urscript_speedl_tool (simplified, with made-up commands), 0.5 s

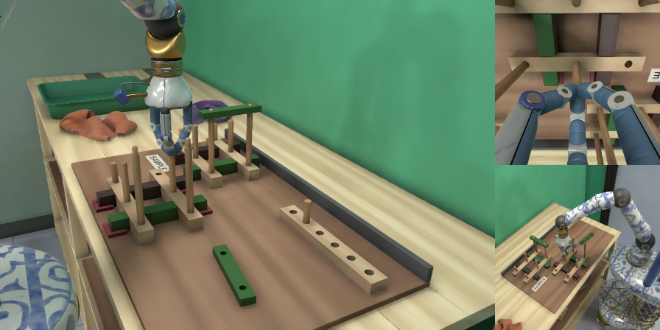R -146 334 844, 0 100 0, 3 0 100, 0, tips 0 -7 146, 7 4 147, -6 4 147. Base. Camera 472, 1 40 92, 100 -2 0

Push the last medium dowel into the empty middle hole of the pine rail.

speedl(in_tool([-0.002, 0.000, -0.024, 0.00, 0.00, 0.00]), a=5)
rq_move(255)
set_thumb([0.000, -0.032, 0.009])
set_index([0.035, 0.020, 0.015])
set_middle([-0.035, 0.021, 0.015])
set_base([0.000, 0.000, 0.000])
